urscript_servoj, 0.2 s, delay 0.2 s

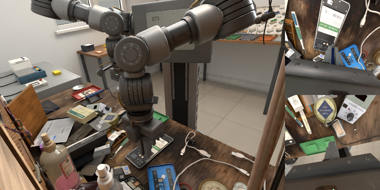R joints 112 18 -111 136 -66 5 50, 367 -140 92, 0 0 -100, -42 -91 0, 0. L joints 98 -3 -113 66 -71 17 141, 590 31 43, 0 0 -100, 32 95 0, 8. Torso joints 618. Base. Camera 915 199 425, -80 -38 -47, -37 92 -11
servoj([1.9510, 0.3155, -1.9353, 2.3766, -1.1493, 0.0833, 0.8773]) # right
rq_move(255) # right
servoj([1.7162, -0.0506, -1.9745, 1.1505, -1.2469, 0.2958, 2.4633]) # left
rq_move(236) # left
set_torso([0.618])
set_base([0.000, 0.000, 0.0000])

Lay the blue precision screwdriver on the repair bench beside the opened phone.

servoj([1.9503, 0.3159, -1.9358, 2.3740, -1.1494, 0.0843, 0.8744]) # right
servoj([1.7142, -0.0532, -1.9871, 1.1480, -1.2366, 0.2970, 2.4175]) # left
rq_move(255) # left
set_base([0.000, 0.000, -0.0002])
